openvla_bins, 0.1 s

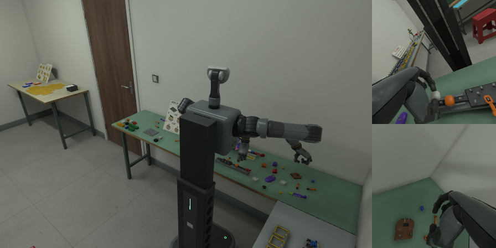R 793 271 1568, 0 89 46, 92 18 -34, 13, tips 17 26 108, 26 67 109, 6 44 75, -13 40 67. L 399 269 1688, 0 89 47, 29 -44 85, 8, tips 17 -28 108, 25 -61 109, 6 -44 64, -13 -42 57. Base. Camera 1889, 0 -89 -46

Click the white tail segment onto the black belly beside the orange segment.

128 128 128 128 128 128 35 128 128 128 128 128 128 128 128 128 128 128 128 129 136 130 128 131 130 0 128 128 128 128 128 128 128 128 128 128 128 128 128 128 128
